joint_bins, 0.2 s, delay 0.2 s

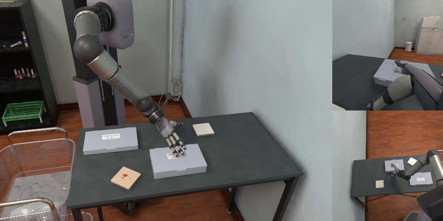R joints 91 47 35 103 -11 52 19, 543 -194 48, 57 50 -65, 64 -77 -3, 81, tips 27 -27 95, 22 121 81, 4 129 85, -17 125 78. Torso joints 781. Camera 916 -885 676, -46 70 -54, 83 55 1

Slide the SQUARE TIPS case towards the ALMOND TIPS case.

121 120 131 146 131 155 127 255 128 128 128 128 128 128 128 128 128 130 126 130 128
